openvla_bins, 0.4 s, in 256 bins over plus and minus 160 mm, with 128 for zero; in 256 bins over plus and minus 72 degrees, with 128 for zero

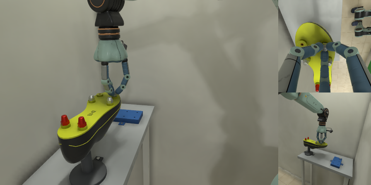R -78 -8 557, 3 94 35, 65 25 -72, 8, tips 0 -12 147, 11 6 147, -11 6 147. Base. Camera 368, -3 -94 -34

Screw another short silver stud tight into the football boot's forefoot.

128 128 128 130 214 160 0 128 128 128 128 128 128 128 128 128 128 128 128
